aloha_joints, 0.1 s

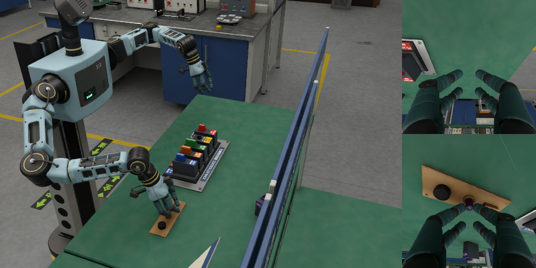R joints 43 52 -42 92 63 -73 -89, 579 -292 43, 38 17 -91, -43 91 -1, 11, tips 19 -13 132, 19 15 132, -19 15 131, -19 -14 131. L joints 103 90 -98 125 -102 76 130, 454 361 162, 41 2 -91, -5 100 0, 21, tips 19 19 131, 19 -19 131, -19 -19 131, -19 19 131. Torso joints 647. Base. Camera 1017 -1133 939, -31 78 -54, 93 36 -1
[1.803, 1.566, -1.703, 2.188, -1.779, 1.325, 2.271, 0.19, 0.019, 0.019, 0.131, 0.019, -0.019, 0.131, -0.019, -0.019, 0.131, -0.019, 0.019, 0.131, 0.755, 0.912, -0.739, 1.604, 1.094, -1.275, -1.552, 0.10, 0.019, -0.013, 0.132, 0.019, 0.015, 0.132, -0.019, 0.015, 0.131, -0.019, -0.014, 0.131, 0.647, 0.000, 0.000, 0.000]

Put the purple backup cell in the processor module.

[1.803, 1.566, -1.703, 2.188, -1.779, 1.324, 2.271, 0.19, 0.019, 0.018, 0.131, 0.019, -0.019, 0.131, -0.019, -0.019, 0.131, -0.019, 0.019, 0.132, 0.755, 0.912, -0.739, 1.604, 1.094, -1.274, -1.552, 0.10, 0.019, -0.013, 0.131, 0.019, 0.015, 0.131, -0.019, 0.011, 0.131, -0.019, -0.009, 0.131, 0.647, 0.000, 0.000, 0.000]
